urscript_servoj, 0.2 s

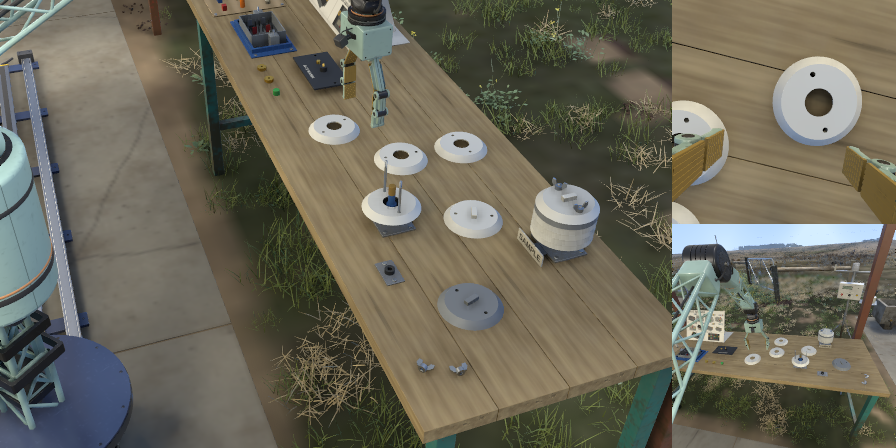R joints 31 57 79 -1 46 2, 817 -485 75, -2 0 -100, 54 84 -1, 140. Torso joints 170. Base. Camera -789 -1374 1201, 66 40 -63, 52 -85 1
servoj([0.5489, 0.9899, 1.3730, -0.0128, 0.7946, 0.0288])
rq_move(52)
set_torso([0.170])
set_base([0.000, 0.000, 0.0000])

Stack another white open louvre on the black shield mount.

servoj([0.5192, 1.0146, 1.3504, -0.0018, 0.7744, -0.0015])
